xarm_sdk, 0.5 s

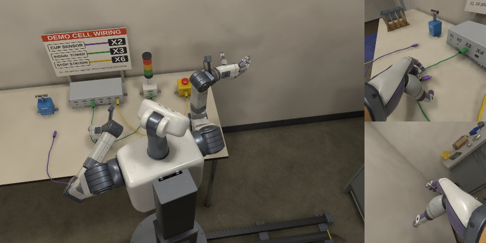R 377 -483 501, 76 -64 -14, -64 -77 4, 96, tips 15 -12 123, 21 106 124, 4 106 125, -13 107 122, -28 104 102. L 544 160 49, 42 -18 -89, -39 -92 0, 43, tips 15 -7 119, 15 -87 122, 6 -44 74, -10 -40 66, -21 -39 59. Base. Camera -609 195 1647, 53 -23 -81, -39 -92 1
right.set_servo_cartesian([377.2, -482.7, 500.9, 165.9, -81.6, -25.8])
right.set_gripper_position(850)
right.move_thumb(14.9, -12.0, 123.1)
right.move_index(21.1, 105.6, 124.2)
right.move_middle(3.9, 106.2, 125.3)
right.move_ring(-12.5, 106.7, 121.6)
right.move_little(-28.1, 104.4, 102.2)
left.set_servo_cartesian([543.8, 160.2, 48.6, 179.8, -26.9, -22.6])
left.set_gripper_position(379)
left.move_thumb(15.5, -7.4, 119.3)
left.move_index(15.1, -86.5, 121.8)
left.move_middle(6.1, -43.8, 74.0)
left.move_ring(-10.0, -40.3, 65.7)
left.move_little(-21.1, -39.4, 59.2)
base.move(0.0, 0.0, 0.0)

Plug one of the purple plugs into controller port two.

right.set_servo_cartesian([377.3, -482.8, 500.8, 165.9, -81.6, -25.8])
left.set_servo_cartesian([543.8, 159.9, 47.0, 179.9, -26.9, -22.7])
left.set_gripper_position(226)
left.move_thumb(16.1, -18.5, 107.3)
left.move_index(16.7, -72.5, 106.8)
left.move_middle(6.1, -43.8, 74.2)
left.move_ring(-10.1, -40.2, 65.7)
left.move_little(-21.3, -39.4, 58.7)
